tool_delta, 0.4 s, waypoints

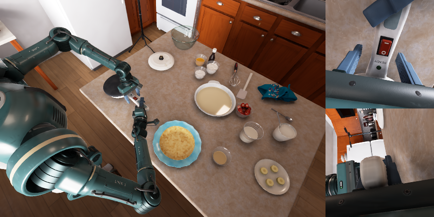R -118 753 519, 0 9 100, 8 99 -9, 22. L -177 765 552, 9 99 -10, -72 0 -69, 66. Base. Camera 811, 0 85 53, 100 0 0

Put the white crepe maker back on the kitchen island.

R499497500502500502478 L499500504500500500500 B500500500
